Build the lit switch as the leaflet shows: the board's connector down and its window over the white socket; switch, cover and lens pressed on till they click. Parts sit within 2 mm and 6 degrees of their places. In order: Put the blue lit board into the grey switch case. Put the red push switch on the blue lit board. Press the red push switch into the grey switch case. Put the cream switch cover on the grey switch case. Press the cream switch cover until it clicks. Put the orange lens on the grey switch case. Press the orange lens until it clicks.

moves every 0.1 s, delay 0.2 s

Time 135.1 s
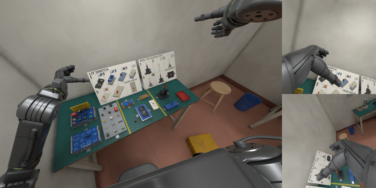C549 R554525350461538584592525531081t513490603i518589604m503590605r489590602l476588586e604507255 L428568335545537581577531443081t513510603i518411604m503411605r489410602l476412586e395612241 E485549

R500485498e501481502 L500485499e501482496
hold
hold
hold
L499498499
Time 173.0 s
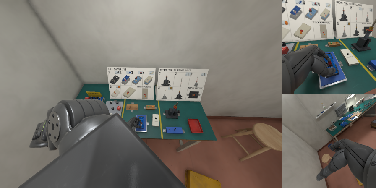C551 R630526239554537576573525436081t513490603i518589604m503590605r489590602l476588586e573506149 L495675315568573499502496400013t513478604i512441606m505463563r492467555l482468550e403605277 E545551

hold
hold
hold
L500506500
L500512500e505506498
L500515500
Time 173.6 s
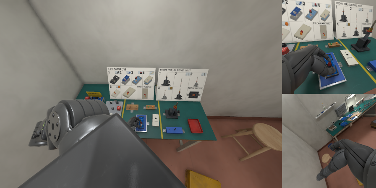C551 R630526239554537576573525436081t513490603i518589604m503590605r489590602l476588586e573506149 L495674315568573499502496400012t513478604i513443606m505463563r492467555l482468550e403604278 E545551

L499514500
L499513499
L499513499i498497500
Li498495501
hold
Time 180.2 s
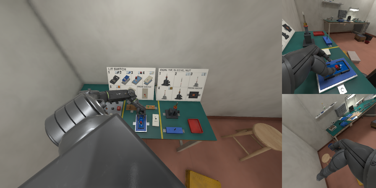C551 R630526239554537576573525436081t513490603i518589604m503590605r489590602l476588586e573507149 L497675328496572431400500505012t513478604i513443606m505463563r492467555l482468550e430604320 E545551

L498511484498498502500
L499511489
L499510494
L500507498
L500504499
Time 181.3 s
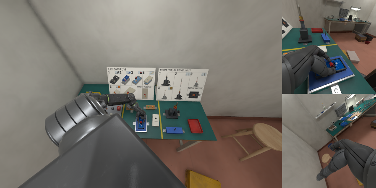C551 R630526239554537576573525436081t513490603i518589604m503590605r489590602l476588586e573507149 L496680322496571429400497503012t513478604i513443606m505463563r492467555l482468550e430606318 E545551

hold
Lt500496500i500506500
Lt500496500i501506500
Lt500496500i501506500
Lt500496500i501506500
Lt500499500i500504499
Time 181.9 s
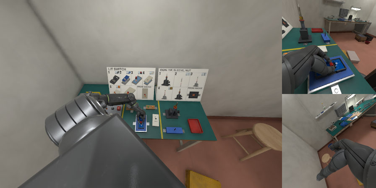C551 R630526239554538576573525436081t513490603i518589604m503590605r489590602l476588586e573507149 L496680322496571429400497503003t513473604i513450606m505463563r492467555l482468550e430606318 E545551

Lt501496498i501506497m500500498r500499498l501499499
Lm500500497r500500498l501499498
Lt501494498i501504498r500500497
L499498500t500495499m500500497r500500498l500500498
L500496501
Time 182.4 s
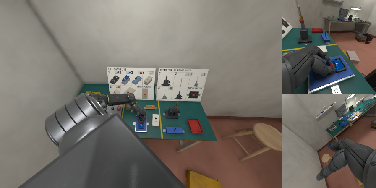C551 R630526239554538576573525436081t513490603i518589604m503590605r489590602l476588586e573506149 L496680322496571429400497503002t513473604i514453605m505463560r492466554l482467548e430606318 E545551

L500494503
L500492504m500500499r500499499l500500499
L500491502504500500500
L499491499510500499500
L499491496516500499500
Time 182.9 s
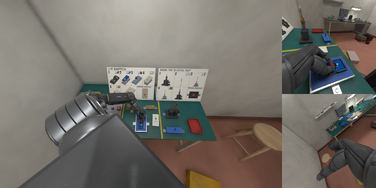C551 R630526239554538576573525436081t513490603i518589604m503590605r489590602l476588586e573507149 L496678324496571430400497503002t513473604i514452605m506463558r492466552l482467547e429606318 E545551

L499491493521501498500
L499491491524501498500
L499491490525501497500e476476500
L499491490524500497500
L500492490523500497500
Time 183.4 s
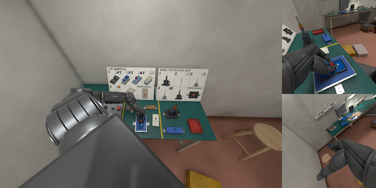C551 R630526239554537576573525436081t513490603i518589604m503590605r489590602l476588586e573507149 L496676323497586450400498503002t513473604i514452605m506463558r492465551l482467546e421598319 E545551

L500493491518500497500
hold
hold
hold
hold
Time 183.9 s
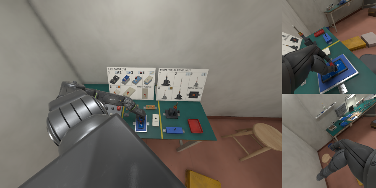C551 R630526239554537576573525436081t513490603i518589604m503590605r489590602l476588586e573506149 L496674320499596473400500503002t513473604i514452605m506463558r492465551l482467546e415590320 E545551

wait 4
L499499498
Lt501495498
hold
hold
hold
L500504499503500501500
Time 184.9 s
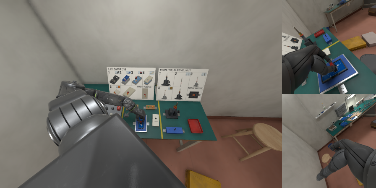C551 R630526239554538576573525436081t513490603i518589604m503590605r489590602l476588586e573506149 L496673320500596474400501503002t513472604i514452605m506463558r492465551l482467546e415589320 E545551

L500507499505499502500
L500510499506499502500
L500510499505498502500
L500510499
L500509500502499501500
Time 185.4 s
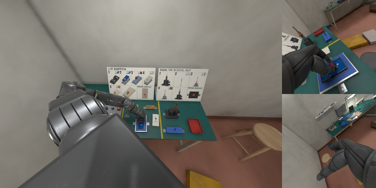C551 R630526239554538576573525436081t513490603i518589604m503590605r489590602l476588586e573506149 L496675320498597477400499502002t513472604i514452605m506463558r492465551l482467546e415590320 E545551

L500508500
L500506500
hold
L499502499
hold
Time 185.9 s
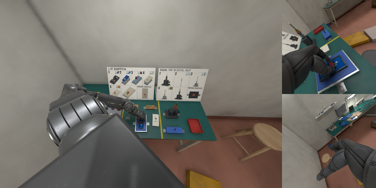C551 R630526239554538576573525436081t513490603i518589604m503590605r489590602l476588586e573506149 L496679320497598480400497501002t513472604i514452605m506463558r492465551l482467546e416593319 E545551

hold
hold
Lt501498500i500502500
Lt500501500i500501500
Li500499500
Lt500502500i500498500
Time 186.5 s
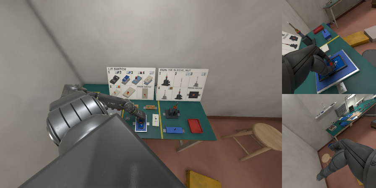C551 R630526239554538576573525436081t513490603i518589604m503590605r489590602l476588586e573506149 L496680320497598480400497501002t513472604i514452605m506463558r492465551l482467546e416593319 E545551

Lt500502500i500497500
Lt500503500i500497500
Lt500504500i499492499m500500502r500500501l500500501
Lt500502500m500501503r500500502
Lt500502500i499495500l500500503
Lm500500502l500501502
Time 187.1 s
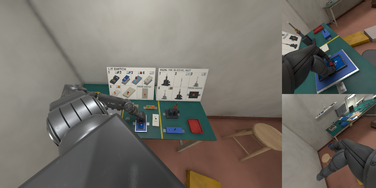C551 R630525239554538576573525436081t513490603i518589604m503590605r489590602l476588586e573506149 L496680320497598480400497501008t513476604i514448605m506463558r492465552l482467546e416593318 E545551

L499496499m500500502r499500502l500501502
L498490499i500501500l500500501
L496486498m500499501
L493485498r500501501
L490488497
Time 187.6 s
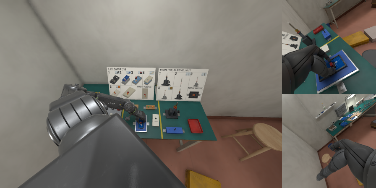C551 R630526239554538576573525436081t513490603i518589604m503590605r489590602l476588586e573506149 L496679320497598480400497501012t513478604i513443605m506464562r491465554l482468549e415592319 E545551

L488493497
L488499497
L491503497
L495505498
L498506499
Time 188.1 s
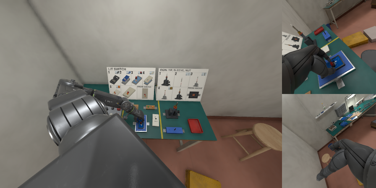C551 R630526239554537576573525436081t513490603i518589604m503590605r489590602l476588586e573506149 L493675320497598480400497501012t513478604i513443605m506463562r491466555l482467550e413587320 E545551

L499505499
L499504499
hold
hold
Li500498501
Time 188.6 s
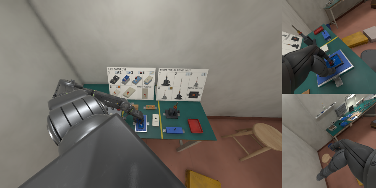C551 R630526239554537576573525436081t513490603i518589604m503590605r489590602l476588586e573506149 L492676319498598480400498501011t513478604i513445605m506463562r491466555l482467550e413587320 E545551

hold
Li499497501
hold
hold
L499505500i499496501
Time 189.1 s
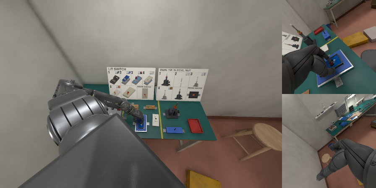C551 R630526239554537576573525436081t513490603i518589604m503590605r489590602l476588586e573507149 L492676319498598480400498501011t513478604i513445605m506463562r491466555l482467550e413587320 E545551

L500507500
L501508500
L501509499i499495501
L500509499
Li499493502
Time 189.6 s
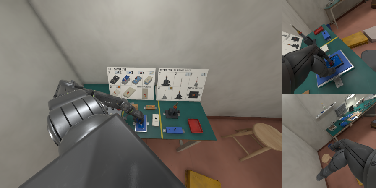C551 R630526239554537576573525436081t513490603i518589604m503590605r489590602l476588586e573507149 L492677320498598480400498501011t513478604i513446605m506463562r491466555l482467550e413588320 E545551

Li499491503
Li499490503
Li499489503
Li498487503
hold
Li498486502
L497507499i498485502
L496502499i498484502
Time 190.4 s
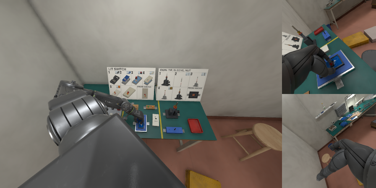C551 R630526239554537576573525436081t513490603i518589604m503590605r489590602l476588586e573507150 L493677320499598481400499501010t513478604i513448605m506463562r491466555l482467550e413588320 E545551

L496497499i498484502
L497491499i499484502
L498489500i499487501
Li501502499
Li501510499
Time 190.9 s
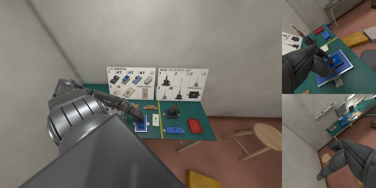C551 R630525239554538576573525436081t513490603i518589604m503590605r489590602l476588586e573506149 L492675319498598480400498501018t513478604i511432607m506463562r491466555l482467550e413586320 E545551

Li501511499
hold
Li500504499
hold
hold
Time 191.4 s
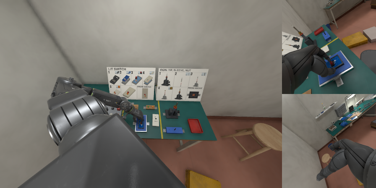C551 R630525239554537576573525436081t513490603i518589604m503590605r489590602l476588586e573506149 L492673319497598480400497501013t513478604i513442606m506463562r491466555l482467550e412585321 E545551

L507493500506501500500t500506501i500494500
L516487501512502499500t500512500i500488500
L529488503518503499500t500517500i500483500e501525484
L538494506522503498500t500517500i500484500e505547470
L543501509525503498500i500489500e512563458
L544506510526502498500e520568451
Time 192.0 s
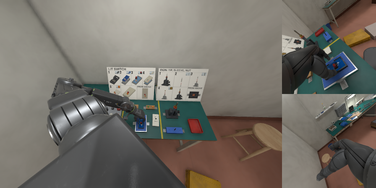C551 R630525239554538576573525436081t513490603i518589604m503590605r489590602l476588586e573506149 L496671320497599490400498503027t513488604i513433605m506463562r491466555l482467550e412586320 E545551

L544509510526502498500e528567447
L543512509526502497500e534562445
L540515508525503497500e537554446
L539517507523503497500e545552432
L532520505520503498500e553548416
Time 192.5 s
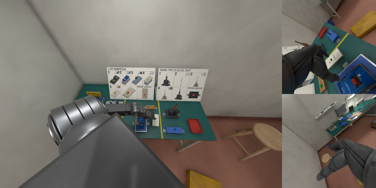C551 R630526239554538576573525436081t513490603i518589604m503590605r489590602l476588586e573506149 L513673325501597523400499506045t513500605i513422606m506463562r491466555l482467550e420612302 E545551

L523523503516502499500e555538414
L513521500512501500500e544524433
Le527511460
hold
hold
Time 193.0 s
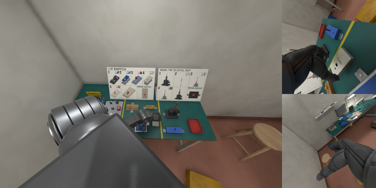C551 R630526239554538576573525436081t513490603i518589604m503590605r489590602l476588586e573506149 L526681328505588547400500510045t513500605i513422606m506463562r491466555l482467550e438629274 E545551

hold
hold
L500503499
L500507499
L499510500
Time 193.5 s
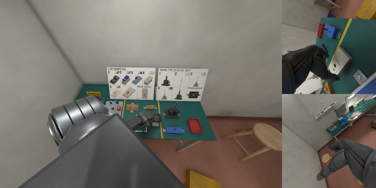C551 R630526239554538576573525436081t513490603i518589604m503590605r489590602l476588586e573506149 L526682328505587550400500510045t513500605i513422606m506463562r491466555l482467550e442630269 E545551

L499512500
L499511500
L499510500
hold
L499503500
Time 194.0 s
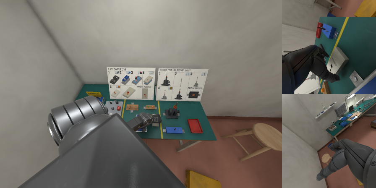C551 R630526239554537576573525436081t513490603i518589604m503590605r489590602l476588586e573506149 L526686328505587550400500510045t513500605i513422606m506463562r491466555l482467550e442630270 E545551

hold
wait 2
Lt500495500i500505500
Lt500489500i500510500
Lt500489500i500511500
Lt500490500i500511500
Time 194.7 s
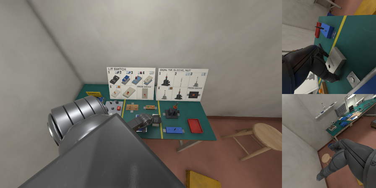C551 R630526239554537576573525436081t513490603i518589604m503590605r489590602l476588586e573506149 L526688328505587550400500510044t513499605i513423606m506463562r491466555l482467550e443630270 E545551

Lt500502500i500500499
Lt500497500i500505500r500500499
Lt500491499i501509499m500500497r500500498l501500498
Lt501486499i502513499r500500497
L499498500
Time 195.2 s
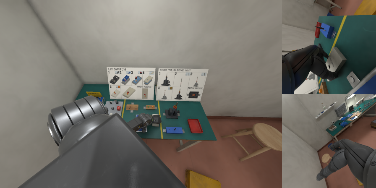C551 R630526239554537576573525436081t513490603i518589604m503590605r489590602l476588586e573506149 L526688328505587550400500510033t513493605i512430605m506463562r491466555l482467550e443630270 E545551

L499494500t501485498i501515498m500500497r500500498l501500498
L499491500500504499500r500500498
L499489500500511499500m500500497r500500498l500500498
L497489500500518500500m500500497r500500498l500500498
L496489500500522500500
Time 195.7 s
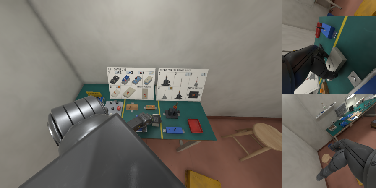C551 R630526239554537576573525436081t513490603i518589604m503590605r489590602l476588586e573506149 L526687328505587550401500511031t513491604i513432605m506463558r492466552l483467547e442630270 E545551

L495489500500525500500m500500498r500500498l500499498e472481556
L495489500499526500500m500500498r500499498e475477559
L494489500499526500500e479474558
L493489500499526500500
L492490500499526500500
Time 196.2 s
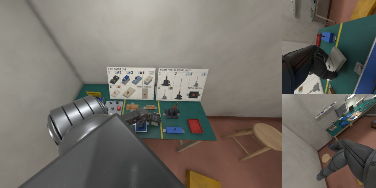C551 R630526239554537576573525436081t513490603i518589604m503590605r489590602l476588586e573506149 L526682328519586547408500539031t513491604i512432605m506463554r492466549l482466544e433625287 E545551

L491490500499526500500m500499499r500499499l500499499
L491490500500526500500
L491490500500526499500
L491490500500526499500
L490491500499526500500
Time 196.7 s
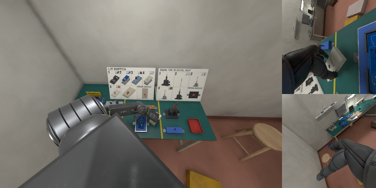C551 R630526239554537576573525436081t513490603i518589604m503590605r489590602l476588586e573506149 L524678327533587538425499566031t513491604i512432605m506462553r492465548l482465543e428615305 E545551

L490492500499526500500r500499499
L489493500499527500500
L489494499500526500500
L489493499500526500500
L489494499500526500500
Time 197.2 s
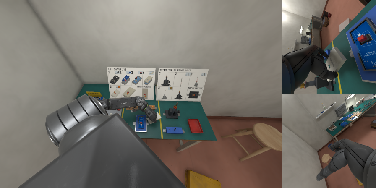C551 R630526239554538576573525436081t513490603i518589604m503590605r489590602l476588586e573507149 L521675327545587522456500590031t513491604i512432605m506462552r492464547l482465543e429610313 E545551

L489495499500526500500
L489496499500526500500
L489496500500526500500e514490518
L489496499500526500500e515486522
L489496500500526501500e516483524
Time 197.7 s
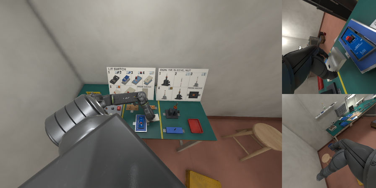C551 R630526239554538576573525436081t513490603i518589604m503590605r489590602l476588586e573507149 L517673326550586505491500600031t513491604i512432605m506462552r492464547l482465543e433608318 E545551

L489497499500525501500e517483523
L489497499499525501500e518484522
L488498499500525501500e518484520
L489498499500526500500e519485519
L489498499500526500500e521481520
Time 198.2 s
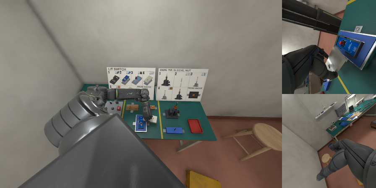C551 R630526239554538576573525436081t513490603i518589604m503590605r489590602l476588586e573507149 L512672325549586487527500596031t513491604i512432605m506462552r492464547l482465543e439602327 E545551

L489498499500526500500e523477522
L489498499500526500500e525474522
L489498499500526500500e526475520
L489498499500526501500e528475518
L489499499500525501500e529477516
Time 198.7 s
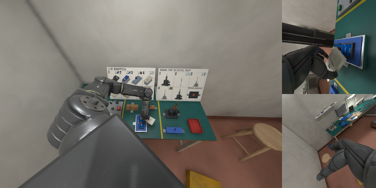C551 R630526239554537576573525436081t513490603i518589604m503590605r489590602l476588586e573507148 L509671324542586472556500583031t513491604i512432605m506462552r492464547l482465543e447594335 E545551

L489499499500525501500e529478513
L489499499500526501500e530479511
L489500499500526501500e528482508
L490500498500526500500e527485506
L490501498500526500500e525487504
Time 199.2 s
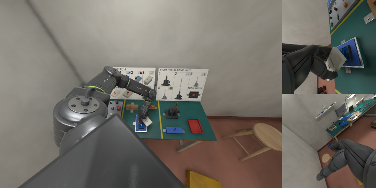C551 R630526239554537576573525436081t513490603i518589604m503590605r489590602l476588586e573507148 L503671324528586458584500555031t513491604i512432605m506462552r492464547l482465543e457585341 E545551

L490501498501526500500e524489503
L490502498501526500500e524491502
L491503498500526501500e526491501
L492505498500523501500e525492500
L493508498500519501500t500486498
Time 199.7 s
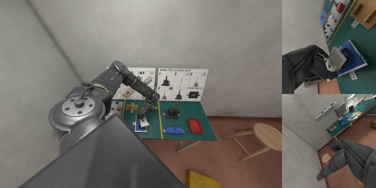C551 R630526239554538576573525436081t513490603i518589604m503590605r489590602l476588586e573507148 L499672323511586451598499521031t513491604i512432605m506462552r492464547l482465543e467579343 E545551

L495509498500513500500
L496506499
hold
hold
hold
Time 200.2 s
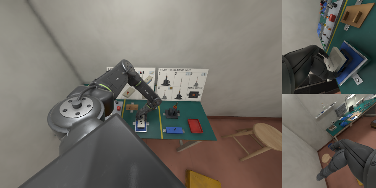C551 R630525239554537576573525436081t513490603i518589604m503590605r489590602l476588586e572507148 L496674322499586449600500497031t512491604i512432605m506462552r492464547l482465543e474578343 E545551

hold
L501503500498500503500
L502506501496500507500e523507493
L502509502496500508500e531507491
L502509502496500507500e532505490
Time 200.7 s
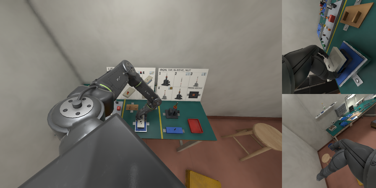C551 R630525239554537576573525436081t513490603i518589604m503590605r489590602l476588586e573507148 L496675322498586449600500496031t512491604i512432605m506462552r492464547l482465543e475578342 E545551

L501506500498500504500
L500504498500500502500
L498502497502500501500
L497502498504500500500
L497502499505500497500
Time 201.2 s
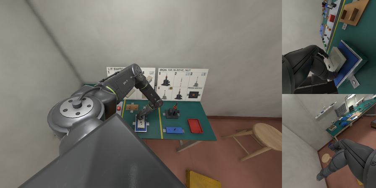C551 R630526239554538576573525436081t513490603i518589604m503590605r489590602l476588586e572507148 L496678322490583445600509496031t512491604i512432605m506462552r492464547l482465543e484581339 E545551

L498503500505500494500
L499505500503500493500
L499506500502500493500
L499505500501500495500
hold
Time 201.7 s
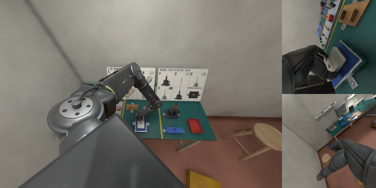C551 R630526239554538576573525436081t513490603i518589604m503590605r489590602l476588586e573507148 L496680322495586450600504496031t512491604i512432605m506462552r492464547l482465543e483579340 E545551

hold
hold
hold
Lt500493500i501507500
L499499499t499500500i500501500
Lt500501500i500499500
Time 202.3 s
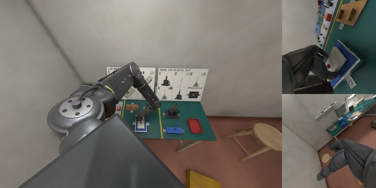C551 R630526239554538576573525436081t513490603i518589604m503590605r489590602l476588586e573507148 L496681323498587450600501497031t512491604i512432605m506462552r492464547l482465543e482579341 E545551

Lt500501500i500498500
Lt500502500i500498500
Lt500503500i500497500
Lt500506500i500494500m500501504r500500502l500501503
Lt500505500i500495500m500502506r500501503
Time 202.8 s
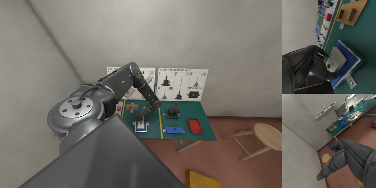C551 R630526239554537576573525436081t513490603i518589604m503590605r489590602l476588586e573507148 L496681322498587450600500497035t512493604i512429605m506462552r492464547l482465543e482579341 E545551

Lt500503500m500501507r500502506l500502505
Lm500500506r500501504
L500497500r500500503l500500502
L501492500r500500503l501500501
L505489501m500500501r500500502l501500501
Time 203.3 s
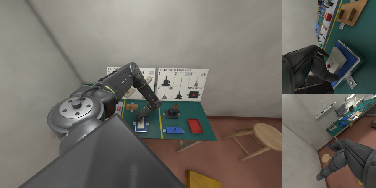C551 R630526239554537576573525436081t513490603i518589604m503590605r489590602l476588586e573507148 L496681322498587450600500497042t512498604i512424605m506463560r492466552l482467548e482579341 E545551

L512488502l501500502
L518491502r500500501
L523496503l500500501
L522501503
L516506502
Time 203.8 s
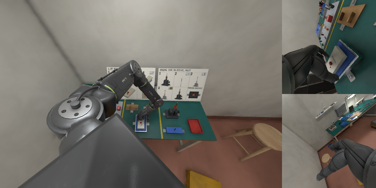C551 R630525239554537576573525436081t513490603i518589604m503590605r489590602l476588586e573507148 L501677323498587451600500496042t512498604i512424605m506463562r492466555l482467550e483577341 E545551

L509509501
L504510500
L501510499
L500511499
L500511498i503502501
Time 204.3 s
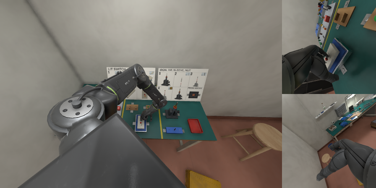C551 R630526239554537576573525436081t513490603i518589604m503590605r489590602l476588586e572507148 L506679324497587450600501497043t512498604i510422605m506463562r492466555l482467550e487580338 E545551

Li504504501
L497505498i505506501
L495498498i506507502
L495492498i506508502
L496487499i506508502
